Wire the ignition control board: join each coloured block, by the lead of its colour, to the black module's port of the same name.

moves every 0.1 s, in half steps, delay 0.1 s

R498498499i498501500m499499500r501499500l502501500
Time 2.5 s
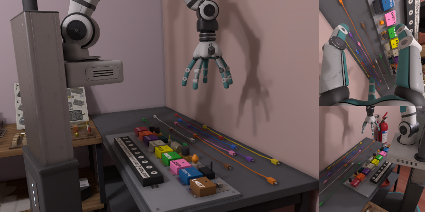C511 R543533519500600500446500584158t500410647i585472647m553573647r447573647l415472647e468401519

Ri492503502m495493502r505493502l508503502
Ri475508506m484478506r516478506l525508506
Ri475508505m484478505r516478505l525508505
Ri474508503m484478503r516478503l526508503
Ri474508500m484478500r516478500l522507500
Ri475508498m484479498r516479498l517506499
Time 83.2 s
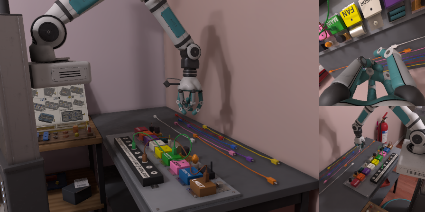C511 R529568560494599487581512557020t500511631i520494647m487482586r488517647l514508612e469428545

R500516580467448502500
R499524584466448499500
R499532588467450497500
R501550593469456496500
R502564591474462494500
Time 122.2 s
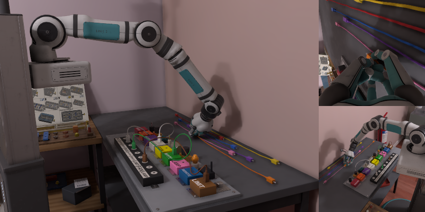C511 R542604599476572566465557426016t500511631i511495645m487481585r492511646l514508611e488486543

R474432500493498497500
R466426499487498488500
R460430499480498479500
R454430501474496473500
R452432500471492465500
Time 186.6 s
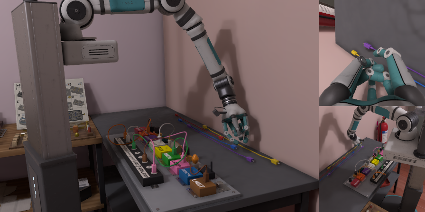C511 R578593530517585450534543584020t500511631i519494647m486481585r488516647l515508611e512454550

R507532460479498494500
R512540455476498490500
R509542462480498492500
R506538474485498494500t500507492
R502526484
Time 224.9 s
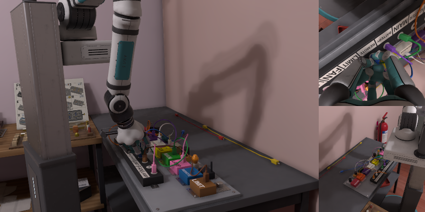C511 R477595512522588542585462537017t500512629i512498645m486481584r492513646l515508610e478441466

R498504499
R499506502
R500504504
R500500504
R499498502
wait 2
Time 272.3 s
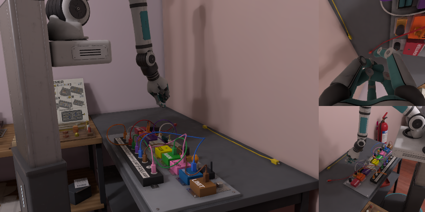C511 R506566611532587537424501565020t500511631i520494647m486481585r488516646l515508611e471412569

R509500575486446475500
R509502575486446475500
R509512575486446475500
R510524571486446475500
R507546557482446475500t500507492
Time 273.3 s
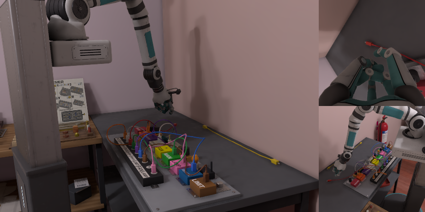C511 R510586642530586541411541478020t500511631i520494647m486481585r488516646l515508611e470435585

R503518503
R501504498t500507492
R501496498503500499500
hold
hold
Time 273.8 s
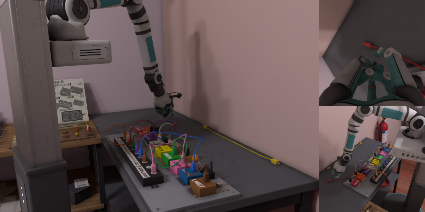C511 R511589643530586541412541478020t500510632i520494647m486481585r488516646l515508611e471440586

R508512507506496496500
R518526520513490490500
R529544531520484487500t500507492
R533552537526482484500
R525554529522486487500
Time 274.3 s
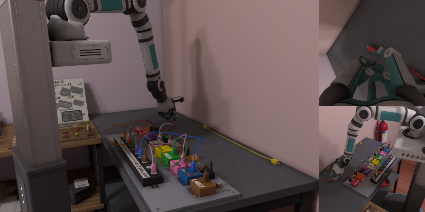C511 R516596649532579553417550475020t500511631i520494647m486481585r488516646l515508611e474449587

R517546522516490491500
R509532514
R504518506t500507492
R501506503
Rt500507492
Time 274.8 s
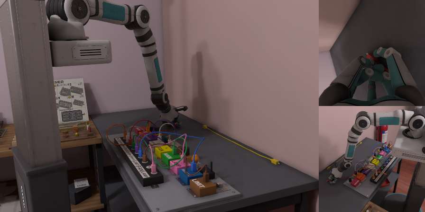C511 R519606654532572562421556476020t500511631i519493646m486481585r488516646l515508611e477465586

Ri501501501r501501501
Ri502502501r501502501
Rr501503501
Ri490506499r508492499
Ri485506494r511487493
Rt500507492i487505495
Ri493505496r508493494
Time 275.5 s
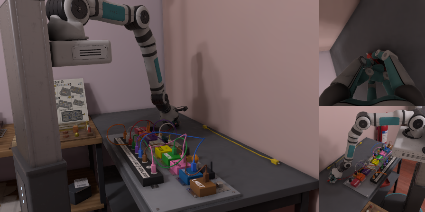C511 R519606654532572562421556476015t500511631i512495646m486481585r492510646l515508611e477466586

Rr509494495
hold
Rr508494495
hold
hold
hold
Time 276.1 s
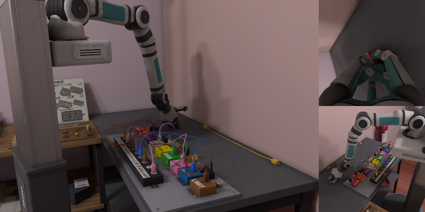C511 R519606654532572562421556476015t500511631i513495646m486481585r492510646l515508611e477466586

R500482496
R498464495
R490444492502508505500
R484434487506520513500
R480434486513536520500
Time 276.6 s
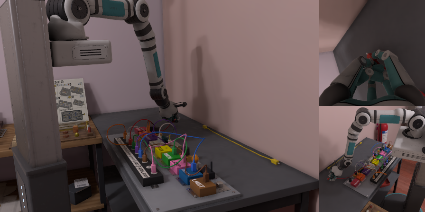C511 R518598653533572561419554480015t500511631i513496646m486481585r492510646l515508611e477459586

R479442483520548525500
R481452484521554528500
R484460487524554527500
R486466488525554525500
R486466488525554523500
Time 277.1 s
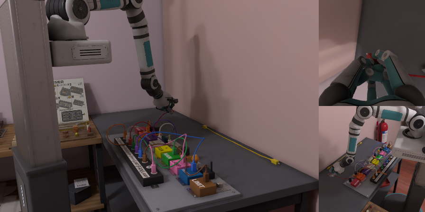C511 R514585649543570557410533528015t500511631i513496646m486481585r492510646l515508611e471444588

R486466488525556523500
R484468487528556522500
R482468486529554520500
R480470486529554518500
R479472483530554516500
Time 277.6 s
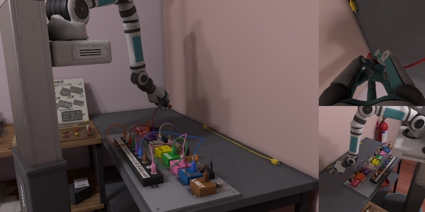C511 R510576646556567549433502574015t500511631i513496647m486481585r492510646l515508611e463437591

R477472482532554517500
R477472482533554515500
R474476479533554515500
R474480479533554513500
R472482478534554512500
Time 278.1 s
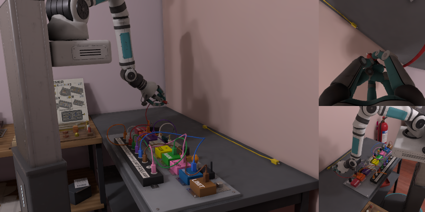C511 R504569641568563537479469593015t500511630i513496647m486481585r492510646l515508611e453432593

R472484478535554510500
R470486477536554508500
R470488477535554505500
R470490477535552505500
R470494477537552504500
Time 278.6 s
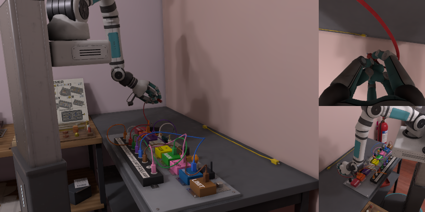C511 R496566635578560520526441576015t500511631i513496647m486481585r492510646l515508611e442430596

R471494475538554502500
R470496477536554501500
R470498477537554500500
R472500478538554498500
R472500478536552497500
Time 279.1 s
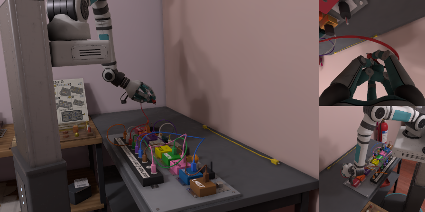C511 R489566629582557500555422530015t500511631i513496647m486481585r492510646l515508611e434432598

R472500478536552497500
R472500478536554497500
R474502479535556494500
R476502480533556494500
R476504480533556494500
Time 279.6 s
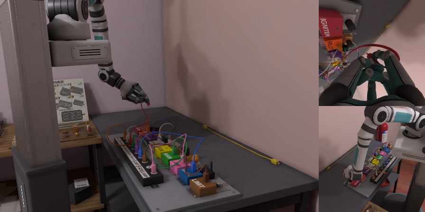C511 R481566623579558478553419475015t500511631i513496647m486481585r492510646l515508611e429435600

R478506480531556493500
R480512481529556492500
R481520482529558492500
R487532488527558491500
R496542494525556491500
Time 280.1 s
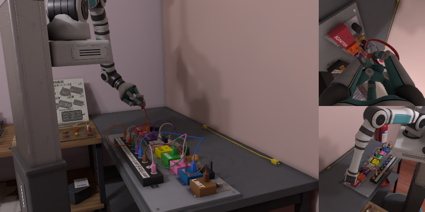C511 R475571619565562456521430432015t500511631i513496647m486481585r492510646l515508611e430439601

R501554498520548493500
R501560498513536494500
R499554497505518498500
R500538496503506499500
R500518496
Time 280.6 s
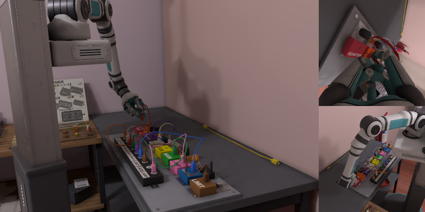C511 R475585618552565444494438422015t500511630i513496647m486481585r492510646l515508611e435454604

hold
hold
R501498498
R500500500
R498504499501500503500
R498506499503500503500
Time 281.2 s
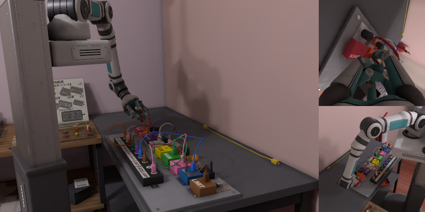C511 R475587618552565445493439421015t500511631i513496647m486481585r492510646l515508611e435457604

R500508500505500504500
R500508500505500504500
R500508500505500504500
R500508500505500504500
R501508498505500504500
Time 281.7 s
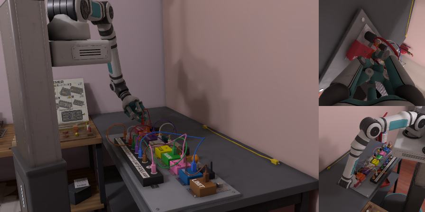C511 R475590619550569447496441419015t500511631i513496647m486481585r492510646l515508611e436457604

R500506494
R499504491
R500504489
R499504491
R500504496
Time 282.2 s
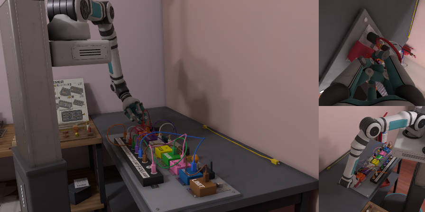C511 R475592618549571448497442418015t500511631i513496647m486481585r492510646l515508611e437457604

R501506498503500503500
R501506498511500511500
R501506496520500519500
R500508496525500523500
R500510496527500524500
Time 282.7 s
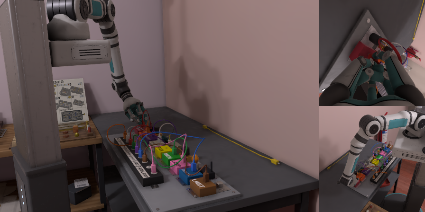C511 R475593618543577454500448414016t500511630i514498647m486481585r493511646l515508610e439453603

R502512494526500526500
R503514493525500525500
R503516493525500523500
R503518493522500520500
R502518494514500512500
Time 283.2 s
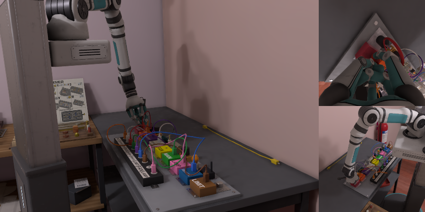C511 R474595618525593473509470405017t500512629i515498647m486481584r493512646l515508610e447442599

R500498500495500496500
R500498500492500493500
R500502500
hold
hold
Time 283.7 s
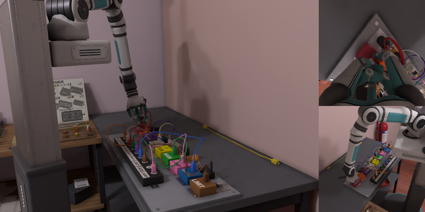C511 R475595618524593474509471405016t500512629i514498647m486481584r493512646l515508610e448441598

hold
R497502501
R497504503
R500506500
R501506496
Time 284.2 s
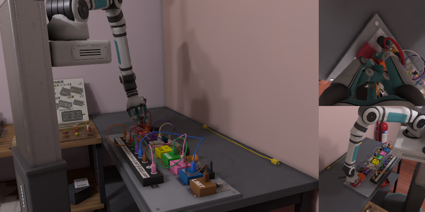C511 R474595619524593474509471405016t500512629i514498647m486481584r493512646l515508610e448441598

R501502496
R501498498
hold
R500498500
hold
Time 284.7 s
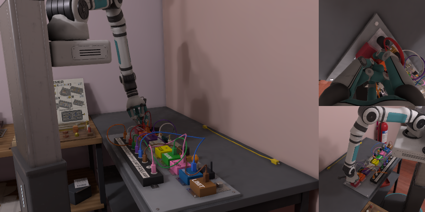C511 R475595619524594474509471405016t500512630i514498647m486481584r493512646l515508610e448441598

hold
Ri507498500r494509500
Ri510497500
Ri511497500r494509500
Ri505498501r496504501
Ri499499501r500499501
Rt500507493i496499500r501496501
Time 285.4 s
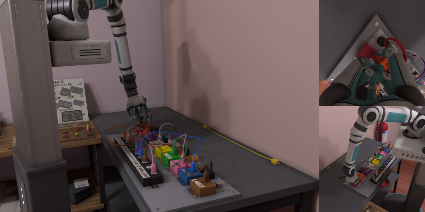C511 R475594619524594474510471405023t500511630i524495647m486481584r487521646l515508610e448441598

Rr502496500
R500500496
hold
Rt500507492
hold
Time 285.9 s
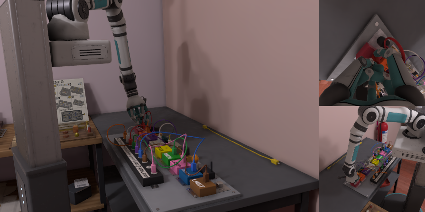C511 R475594619524594475510472405021t500512631i520494647m486481584r488517647l515508611e448441598

hold
R496484500
R491466505503498499500t500506493
R487444510505494498500
R487426510507494499500
R500404500507490499500t500507492
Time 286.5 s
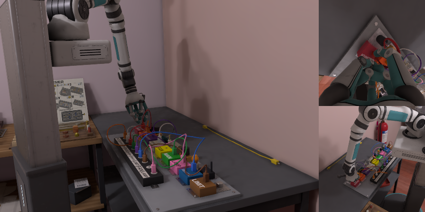C511 R473588620525594477511473404020t500511631i520494647m486481584r488517647l515508611e446435597

R518396481507488499500
R549420453504488500500
R577454427501486498500
R592478416500482500500
R594488415499476502500t500507492
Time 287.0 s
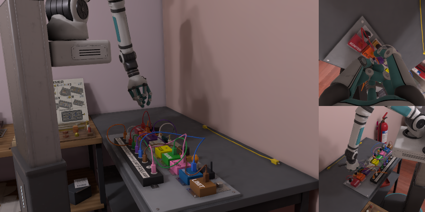C511 R482567613529595484521478405020t500511631i520494647m486481584r488517647l515508611e450414585

R593492412501476503500
R591496412501476503500
R592498414503478503500
R592502414505480504500
R593504412506480502500
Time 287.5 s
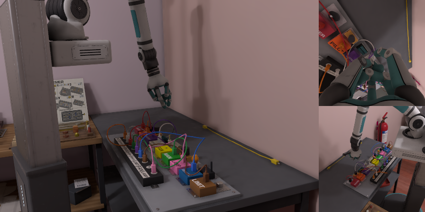C511 R508566590528596492542480411020t500511631i520494647m486481584r488517647l515508611e468410570

R593506412506478500500t500507492
R592508414506478500500
R592510414506478500500
R592512414507478499500
R592516414505476498500
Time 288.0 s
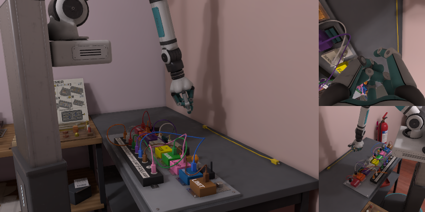C511 R533568568526596503559486421020t500510632i520494647m486481584r488517647l515508611e486412550

R592516414503472497500
R592518416502470494500
R594518417500468494500t500507492
R594520417499466493500
R592522416496464494500
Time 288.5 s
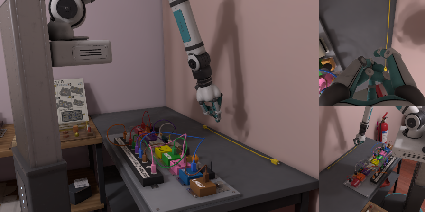C511 R558574546527595513578487438020t500511631i520494647m486481584r488517647l515508611e499421530

R589522417494464493500
R589524417493468491500
R588526419492474488500
R588526419492484488500
R585526422493492486500t500507492
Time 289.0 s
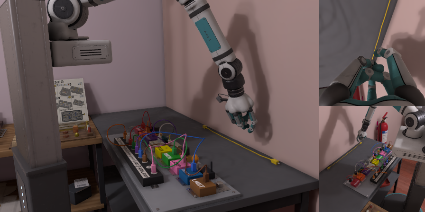C511 R583581524528594517591479465020t500511631i520494647m486481584r488517647l515508611e507437514

R572528434494500487500
R557530449496504488500
R538528465497504490500
R521524480499504493500
R509512493
